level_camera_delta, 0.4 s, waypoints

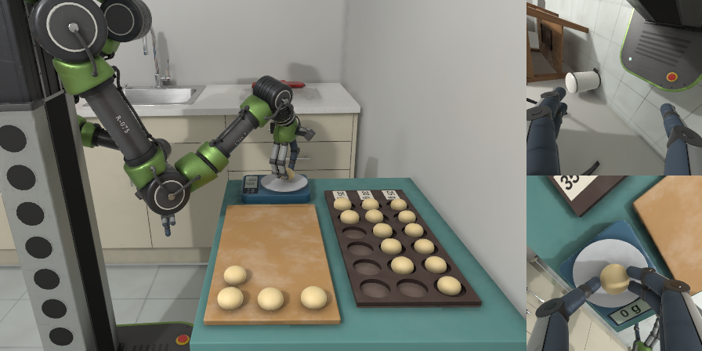R 56 428 1090, 0 100 0, -52 0 -86, 34, tips 0 -26 144, 12 25 146, -12 25 146. L -308 638 1163, 20 76 -62, -24 65 72, 126, tips 0 75 145, 12 -74 147, -12 -74 147. Base. Camera 1351, -1 38 93, 100 2 0

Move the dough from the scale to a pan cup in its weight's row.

R552491412500501500484t500507499i500494499m500493499 L500500500 B500501500
